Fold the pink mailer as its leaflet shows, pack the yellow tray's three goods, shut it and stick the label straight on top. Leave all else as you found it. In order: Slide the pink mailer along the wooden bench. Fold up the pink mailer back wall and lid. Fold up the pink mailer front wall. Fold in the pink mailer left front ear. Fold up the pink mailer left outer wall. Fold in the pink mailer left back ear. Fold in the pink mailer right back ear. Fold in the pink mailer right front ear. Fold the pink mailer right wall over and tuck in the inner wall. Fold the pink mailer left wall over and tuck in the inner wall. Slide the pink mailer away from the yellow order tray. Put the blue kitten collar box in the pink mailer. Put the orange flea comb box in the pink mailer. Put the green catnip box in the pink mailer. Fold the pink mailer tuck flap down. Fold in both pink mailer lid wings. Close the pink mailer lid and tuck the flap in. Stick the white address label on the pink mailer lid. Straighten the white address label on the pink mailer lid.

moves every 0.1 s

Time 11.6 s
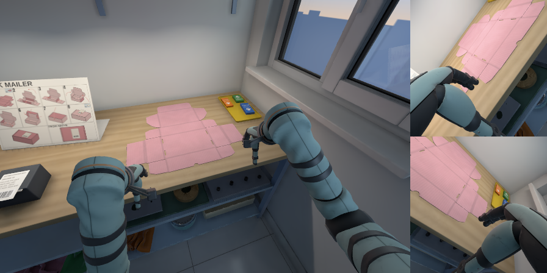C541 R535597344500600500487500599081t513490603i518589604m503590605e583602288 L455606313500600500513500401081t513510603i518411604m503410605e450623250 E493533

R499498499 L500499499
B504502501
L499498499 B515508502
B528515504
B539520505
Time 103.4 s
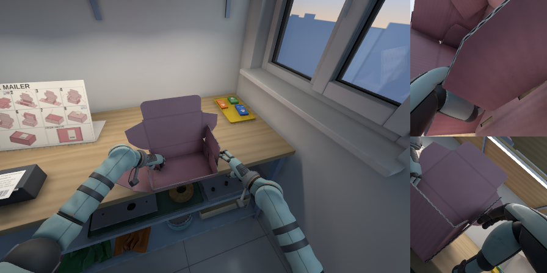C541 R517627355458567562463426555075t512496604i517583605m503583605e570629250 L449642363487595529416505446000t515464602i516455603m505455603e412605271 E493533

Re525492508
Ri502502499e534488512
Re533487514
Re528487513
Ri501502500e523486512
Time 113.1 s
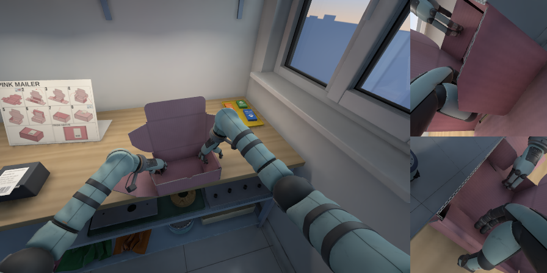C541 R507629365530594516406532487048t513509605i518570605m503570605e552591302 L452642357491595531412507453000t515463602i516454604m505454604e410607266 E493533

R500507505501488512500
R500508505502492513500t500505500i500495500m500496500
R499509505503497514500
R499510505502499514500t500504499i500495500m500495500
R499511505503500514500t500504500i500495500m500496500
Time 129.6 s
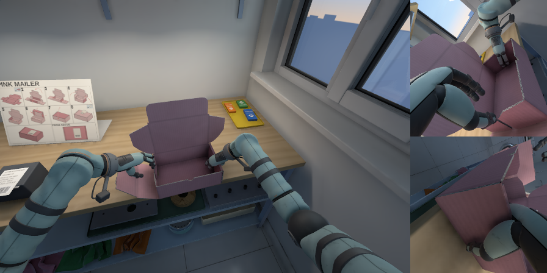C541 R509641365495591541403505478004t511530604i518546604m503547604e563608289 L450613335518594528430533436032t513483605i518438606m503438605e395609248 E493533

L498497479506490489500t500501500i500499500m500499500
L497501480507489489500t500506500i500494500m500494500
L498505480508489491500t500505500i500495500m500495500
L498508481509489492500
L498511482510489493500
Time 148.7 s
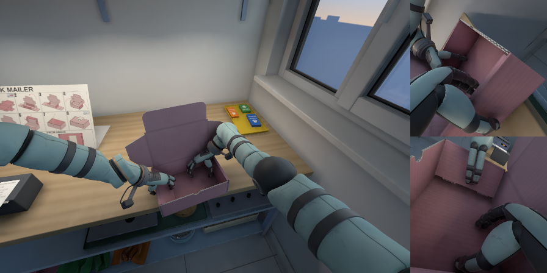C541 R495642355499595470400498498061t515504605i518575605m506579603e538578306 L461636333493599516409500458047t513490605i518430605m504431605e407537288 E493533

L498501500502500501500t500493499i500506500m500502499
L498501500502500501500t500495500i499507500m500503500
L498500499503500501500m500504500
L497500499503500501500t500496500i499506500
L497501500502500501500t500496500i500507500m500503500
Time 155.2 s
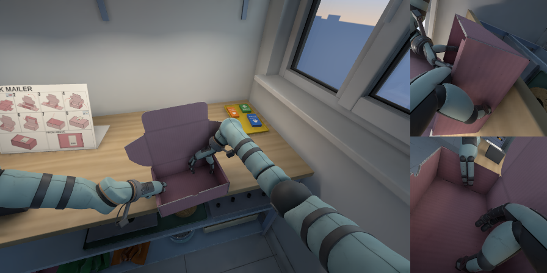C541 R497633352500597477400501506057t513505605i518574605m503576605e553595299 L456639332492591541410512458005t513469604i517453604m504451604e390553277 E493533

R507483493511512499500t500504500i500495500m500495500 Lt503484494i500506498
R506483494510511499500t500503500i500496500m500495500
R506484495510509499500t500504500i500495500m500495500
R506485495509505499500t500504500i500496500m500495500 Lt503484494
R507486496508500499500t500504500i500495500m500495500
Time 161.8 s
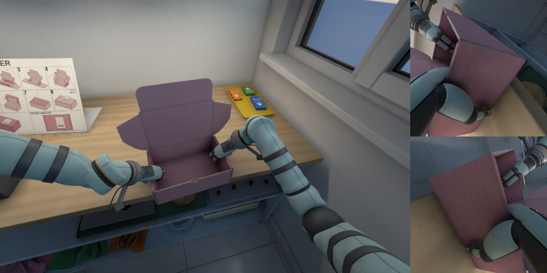C544 R512624348486592538407501464005t511528604i517545604m504545604e572607283 L458625325482592536409498458005t511470604i517454604m503452604e397532278 E493533

Rt503520493i499490496m500496498 Lt504482493i500507497m501503499
Rt503521493i499489496 L500502500
R493502501 L493501503
R481502505500500501500 L481502507501502499500
R472502507501501501500 L471502511
R468502507501501501500 L468502511501502499500
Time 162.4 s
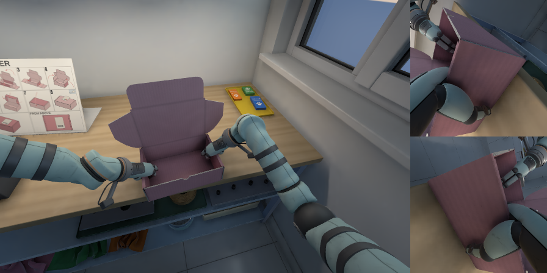C544 R505624350486591538406501465004t510528605i516544605m503545604e566606285 L451625327482592536409498459005t511470604i518454604m504452604e393531275 E493533

R468502507500501501500 L468502511501503499500
R468502507500501501500 L468502511
R469501507501501501500 L468502512501502499500
R468501507501501501500 L468502512501502499500
R468501507501501501500e481490510 L468502511501502500500
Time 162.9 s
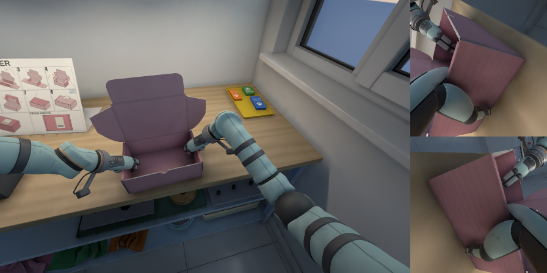C544 R487624354487592538405500467004t510527605i516544605m503545604e554602290 L432624334483591537408499462005t511470604i518454604m504452604e388531270 E493533

R468501507501501501500e484487511 L468503511501502500500
R469501507500501501500e484483512 L469503512501503499500
R468501507500501501500e484480512 L469503512
R468501507501501501500e481480510 L468503511500502499500
R469501507501501501500 L469503511
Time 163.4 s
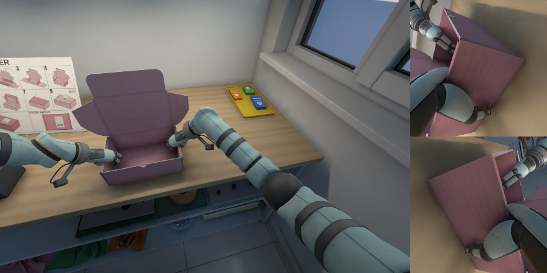C545 R471624359488592539405500470004t510527605i516544605m503544604e545591296 L415624340485592537406499465005t511470604i518454604m504452604e386532267 E493533

R469501507501501501500t504522492m500498500 L469503512501502499500
R468500506501501501500 L468503511501502500500
R476499505500501500500t502511497i500495498m500499500 L475501508501502500500
R491497502t499500500i500499500m500500499 L488498504t503483494i499506498
R500496500501500501500t500499500i500501500 L497497501t501491497i500503499m500501499
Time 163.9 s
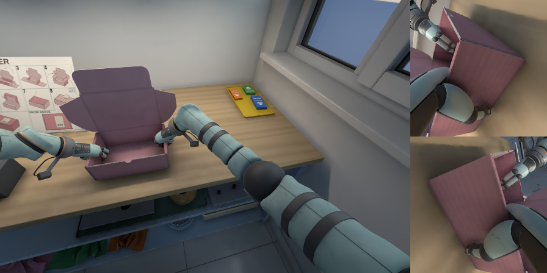C545 R461623361489592538404501472007t510526605i516545605m503545604e533582297 L405624343485592537406498467005t511470604i518453604m504451604e386534266 E493533

Rt500498500i500501500m500501499 L501497499t500501500i500501500m500501500
R504497498t500498500i500501500m500502500 Li500500499m500500499
Rm500502500
Ri500500499
Rt500500499 Li500501500
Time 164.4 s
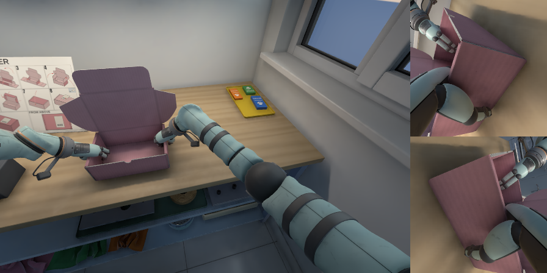C545 R461623361489591539404500472011t510524605i516548606m503548604e534583297 L404623343486591538406499467008t511472604i518452604m504451604e385534266 E493533

Rt500498500i499502499m500503500 Lt500502499i500498500m500498500
Ri499503499 Lt500502500m500497501
Rt500498500m500502500 Lt500502500
Lm500499500
Rt501498500i501505501m500504501 Lt501504500i500496501m500497500
Rt502499500i502505501m500505501
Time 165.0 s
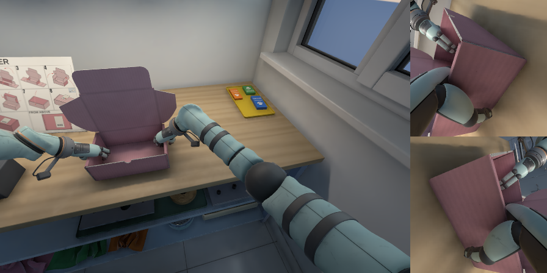C545 R461623361489591539404500472016t510522605i515551604m503551604e534583297 L404623343486591538406499467013t511474604i518449604m504448604e385534266 E493533

Rt502500500 Li500495501m499497501
Li500497501
Rt501498500i501504500m500504500 Lt501503501i500495501m500496501
hold
Lm500497500
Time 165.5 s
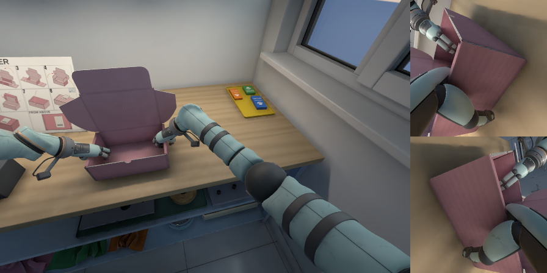C545 R461623361489591539404500472024t512521605i518557605m503557605e534583297 L404623343486591538406499467024t512479605i518443605m504443605e385534266 E493533

Lt500501500
R502487497498502500500t500499500i500501500m500502500 L501487497498500499500t500501500i500498500m500498500
R502467494493505499500m500501500 L502467494494500497500e500483495
R503454492490508499500e498487505 L503454492491499496500i500499500m500499500e499479491
R504450491489509499500e500477509 L502450492490499496500e500480490
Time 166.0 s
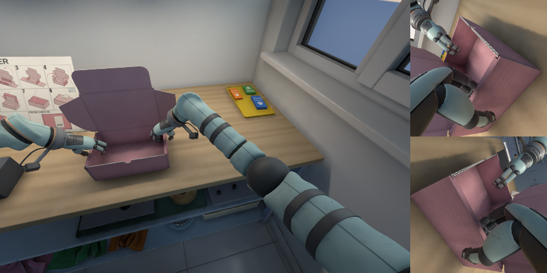C545 R462614359492594533403500477027t512520605i518559605m503559605e535580298 L405614341489594533406500467027t513480605i518440605m504440605e385527262 E493533

R503461493491506499500 L502461493492499496500e501486494
R502481496496503499500 L501480497496499498500e502494499
L501495499e500504503
Le500504502
hold
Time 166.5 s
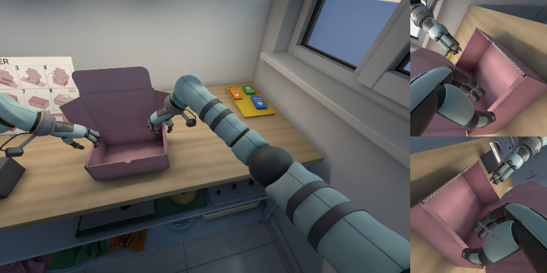C545 R462602357496597524401499485027t512519605i518559605m503559605e535574301 L405602339492597524406501465028t512480605i518440605m504440605e384523260 E493533

hold
hold
hold
R502499498 L501498497
R503498498 L501497497
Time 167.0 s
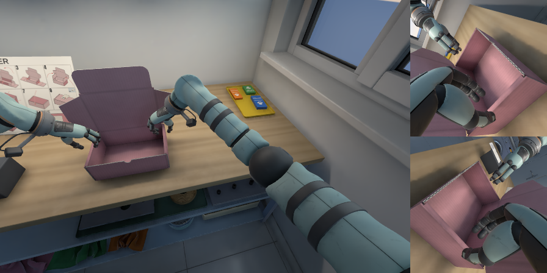C545 R462601357496597524401499485027t512519605i518559605m503559605e536574301 L405602339492597524406501465028t512480605i518440605m504440605e384523259 E493533

hold
hold
R504498498500501500500 L501497498
R517497495502507502500t500494500i500506500m500506500 L499490494500499500500
R531494492505513503500t500488500i500511500m500511500 L498483489500498500500e493496488
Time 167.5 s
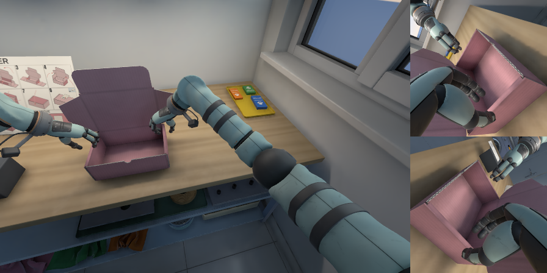C545 R466601357496596526401498490029t512519605i518560605m503560605e541578300 L405600338492597524406501465028t513480605i518440605m504440605e384522258 E493533

R538493490506516503500t500484500i500516500m500516500 L498479486500498501500e491496484
R539494489505517503500t500482500i500518500m500518500 L497479486500498500500e492496484
R538495489505517503500t500481499i500518500m500519500 L496480487500497500500e493497486
R537494490505517503500t501485498i500514499m500515500 L496481489500497500500e493498485
R538494490505517503500 L499488492
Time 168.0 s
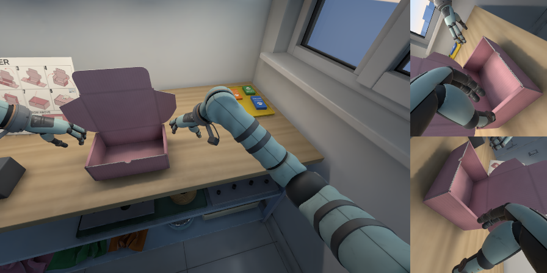C545 R484599353499593536402493518076t512496605i518584606m503584606e562592296 L402591332491597524408501461028t512480605i518440605m504440605e378519247 E493533

R538494491505517503500i500503499
R539494491505517503500 L501498499
R538494491505517503500t500499500e522514484
R538494491505517503500e519514483
R537493490505517503500
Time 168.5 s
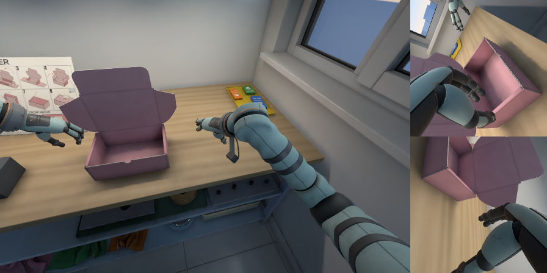C545 R507596348507589545415482549081t513489603i518589604m503589605e577600287 L402589331491597523408501460028t512480605i518440605m504440605e378519246 E493533

R537493491505517502500
R538494491505517502500
R538494491506517503500
R538494491506517503500
R537494491505517502500
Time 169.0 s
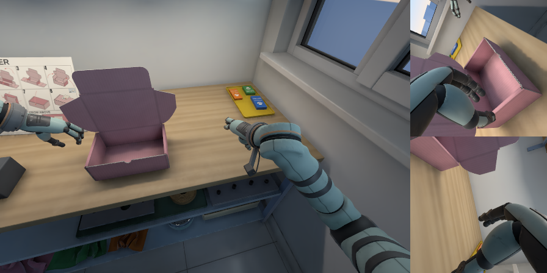C545 R527592343517585550435471571081t513489603i518589604m503589605e587605277 L402589331491597523408501460028t512480605i518440605m504440605e378519246 E493533

R537494491505517502500
R538495491505517503500
R539496490504517503500
R540497488501516502500
R541500485498515501500
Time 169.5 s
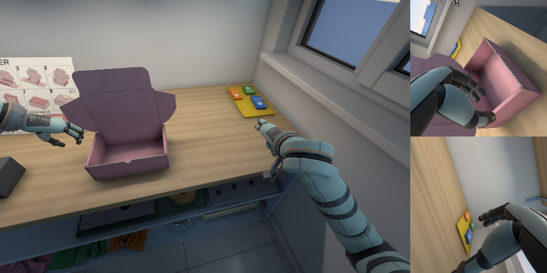C545 R549590338528583549461463584081t513489603i518589604m503589605e593610267 L402589331491597523408501460028t512480605i518440605m504440605e378519247 E493533

R543503482495514501500
R545505479492513502500
R546508477489511502500
R547510475487510502500
R548511474486510501500
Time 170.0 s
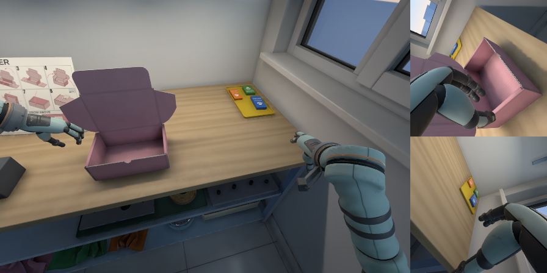C545 R573595326533590528482476596081t513489603i518589604m503589605e598614255 L402590331491597523408501460028t512480605i518440605m504440605e378519247 E493533

R547511474485510501500
R548511474485510502500e518494481
R545511476487509502500e531484476
R527506485492506501500e524485483
R510501494
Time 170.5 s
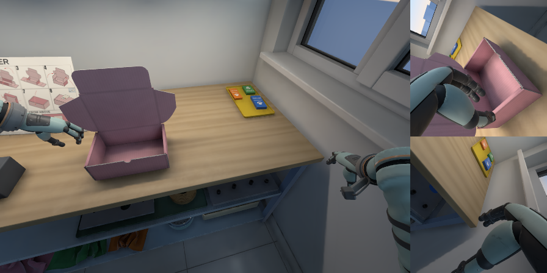C545 R595600314533594503497498600081t513489603i518589604m503589605e608609244 L402589331491597523408501460028t512480605i518440605m504440605e378519247 E493533

hold
hold
hold
hold
R500499500
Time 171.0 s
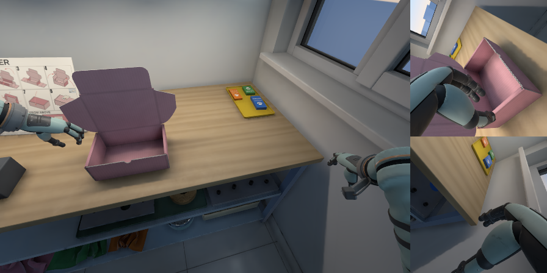C545 R596601314533594501498499600081t513489603i518589604m503589605e609609244 L402590331491597523408501460028t512480605i518440605m504440605e378519247 E493533

R499499500 L499498499
hold
hold
hold
B500499502
B501497508
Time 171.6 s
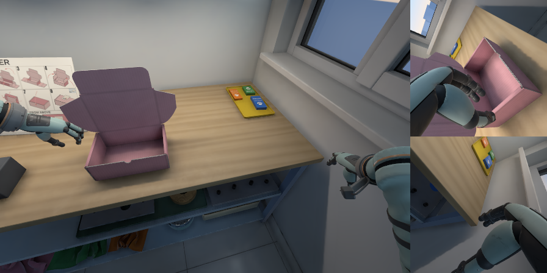C545 R596601314533594501498499600081t513489603i518589604m503589605e609609244 L402590331491597523408501460028t512480605i518440605m504440605e378519247 E493533

L501498499 B501493517
B502489527
B503485536
B504482544
B505479551
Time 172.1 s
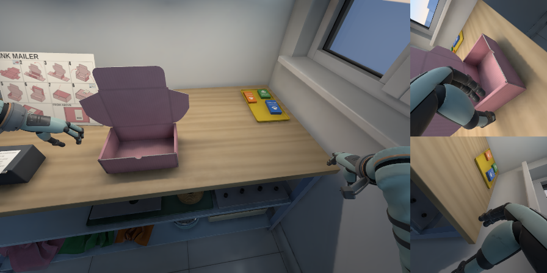C544 R596601314533594501498499600081t513489603i518589604m503589605e609609244 L402590331491597523408501460028t512480605i518440605m504440605e378519247 E493533

B505476558
B506473564
B506471569
B507470573
B508469576
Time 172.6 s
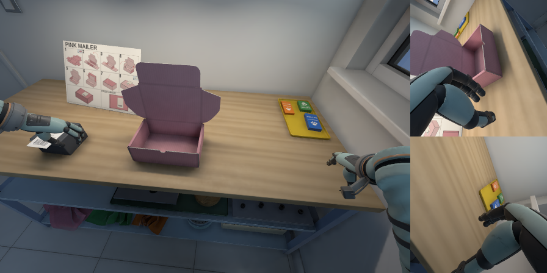C544 R595601314533594501498499600081t513489603i518589604m503589605e608609244 L402589332491597523408501460028t512480605i518440605m504440605e378519247 E493533

B508468578
B508467580
B508467580
B507468578
B507469576
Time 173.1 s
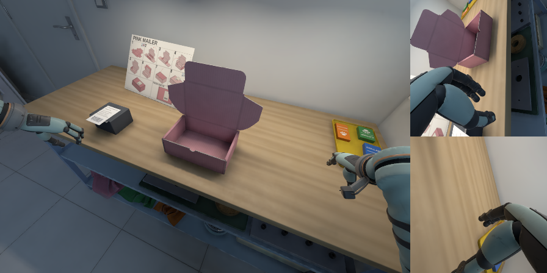C545 R595601314533594501498499600081t513489603i518589604m503589605e609609248 L402589331491597523408501460028t512480605i518440605m504440605e378519244 E493533

B507470573
B507472568
B506474563
B505477557
B504480550
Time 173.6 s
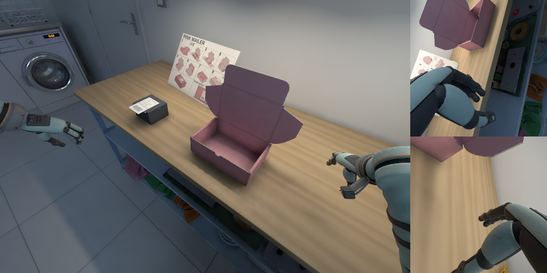C545 R595601314533594501498499600081t513489603i518589604m503589605e608609244 L402589331491597523408501460028t512480605i518440605m504440605e377519247 E493533

B504483542
B503486534
B502489526
B501493517
B501497507
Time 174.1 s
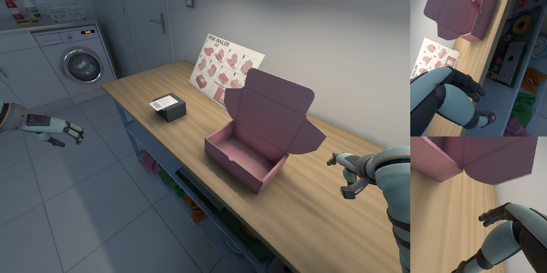C545 R595601314533594501498499600081t513489603i518589604m503589605e608609244 L402589331491597523408501460028t512480605i518440605m504440605e377519247 E493533

hold
hold
hold
hold
hold
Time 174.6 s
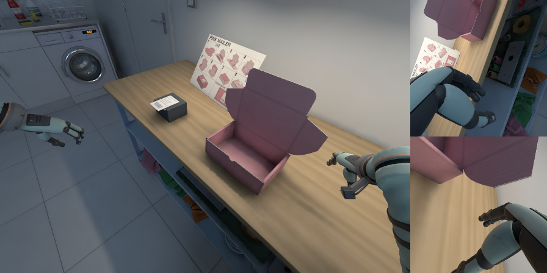C545 R595601314533594501498499600081t513489603i518589604m503589605e608609244 L402590331491597523408501460028t512480605i518440605m504440605e378519247 E493533

E487501
E461503
E427505
E396507
E376508
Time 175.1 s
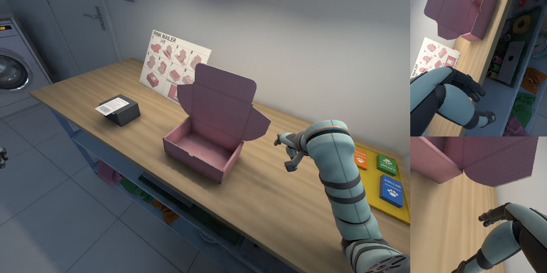C545 R562601340531594512467499594081t513489603i518589604m503589605e597609278 L373590295484597519426501433028t512480605i518440605m504440605e377519208 E474534

E369509
E378508
E401507
E435504
hold
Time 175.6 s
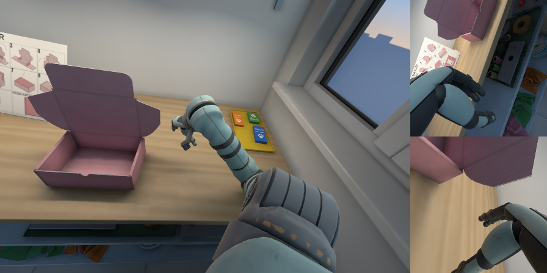C542 R493602357520594526422499562081t513489603i518589604m503589605e555610323 L356590219476597508472501404028t512480605i518440605m504440605e406520147 E442537

hold
hold
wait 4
Rt500499499i500502499
Rt500493497i500509496m500505497
Rt499486492i500515491m500513492
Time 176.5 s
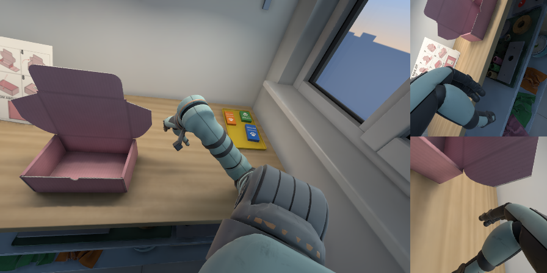C542 R489602357519594527420499560081t513486602i518593603m503592604e552610324 L356591215476597507475501403028t512480605i518440605m504440605e408520144 E441537

Rt499482489i500521486m500515490
Rt499486489i500514489m501516489
Rt501492493i500510492m501511492
Rt501496496i500506494
Rt500498498i500502497
